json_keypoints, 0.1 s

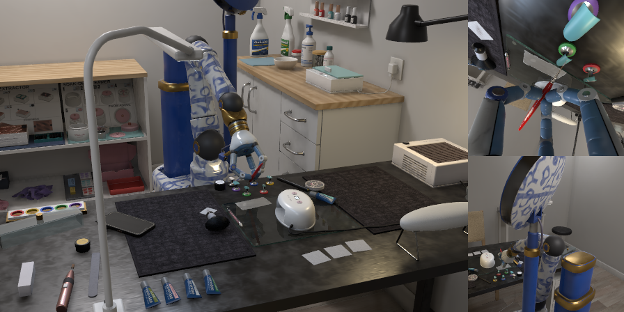R 459 -52 817, 70 -7 -71, 11 99 1, 4, tips 0 -15 132, 6 4 132, -6 4 132. Base. Camera 1664 -792 1418, -82 46 -35, 49 87 0
{"arm": {"points": [374.4, -43.0, 901.9, 457.4, -63.9, 816.9, 460.0, -39.6, 817.1], "thumb": [0.0, -15.1, 132.5], "index": [6.2, 4.4, 132.4], "middle": [-6.5, 4.5, 132.0]}, "base": [0.0, 0.0, 0.000]}

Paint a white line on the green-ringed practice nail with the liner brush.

{"arm": {"points": [377.0, -44.4, 901.7, 460.2, -63.1, 816.8, 462.4, -43.2, 816.9], "thumb": [0.0, -11.7, 130.0], "index": [2.2, 1.1, 129.6], "middle": [-3.0, 2.0, 128.9]}, "base": [0.1, 0.2, 0.000]}
